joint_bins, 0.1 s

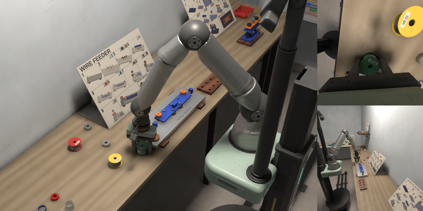R joints -35 33 -3 122 4 24 96, 397 228 14, 0 0 -100, 92 39 0, 51. Torso joints 501. Base. Camera -342 1155 1201, 45 -63 -63, -82 -58 0

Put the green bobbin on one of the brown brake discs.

127 124 127 128 128 132 128 96 128 128 128 128
